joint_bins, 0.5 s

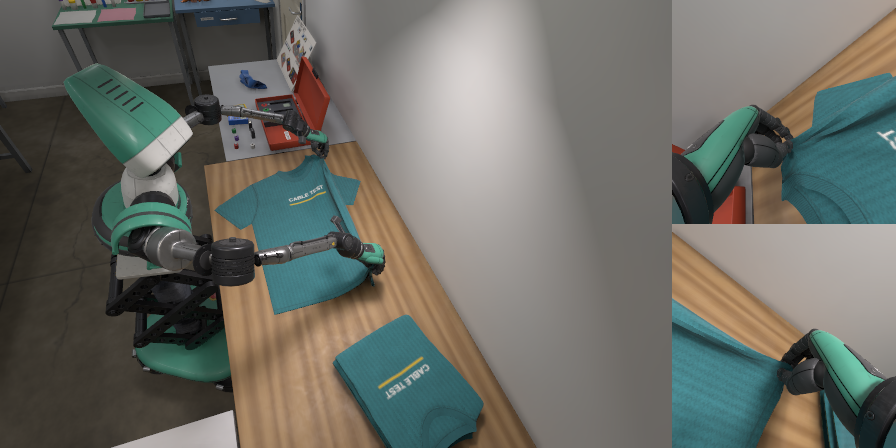R joints -49 135 36 84 85 -29 46, 669 -310 95, 8 0 -100, 100 -1 8, 0, tips 14 45 122, 17 59 126, 3 56 125, -12 51 122, -27 53 109. L joints 93 55 -85 85 60 -54 39, 672 291 100, 9 2 -100, -100 0 -9, 0, tips 20 -49 121, 24 -59 127, 4 -49 123, -12 -49 122, -28 -51 109. Torso joints 203. Base. Camera 305 -955 1100, 23 63 -74, 95 -30 4

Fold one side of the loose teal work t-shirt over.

147 122 128 138 113 127 140 0 128 128 128 128 128 128 128 128 128 128 128 128 128 128 128 136 134 138 138 121 125 131 0 128 128 128 128 129 128 128 128 128 128 128 128 128 128 128 128 128 128 128
